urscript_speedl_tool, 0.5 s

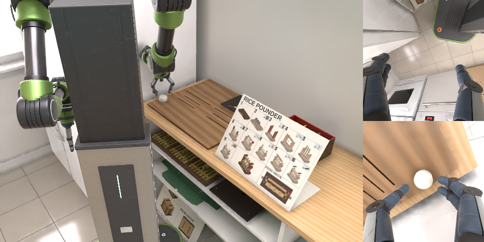R -124 916 1665, 0 100 -1, -99 0 -11, 55, tips 0 -37 145, 12 36 146, -12 35 146. L -490 864 1195, -3 97 25, 12 25 -96, 126, tips 0 75 145, 12 -74 147, -12 -74 147. Base. Camera 987, -1 56 83, 100 2 0

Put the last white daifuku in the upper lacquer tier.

speedl(in_tool([0.000, 0.000, 0.050, 0.00, 0.00, 0.00]), a=5) # right
rq_move(142) # right
set_thumb([0.000, 0.000, 0.000]) # right
set_index([0.000, 0.000, 0.000]) # right
set_middle([0.000, 0.000, 0.000]) # right
speedl(in_tool([0.000, 0.000, 0.000, 0.00, 0.00, 0.00]), a=5) # left
rq_move(0) # left
set_thumb([0.000, 0.000, 0.000]) # left
set_index([0.000, 0.000, 0.000]) # left
set_middle([0.000, 0.000, 0.000]) # left
set_base([0.000, 0.000, 0.000])
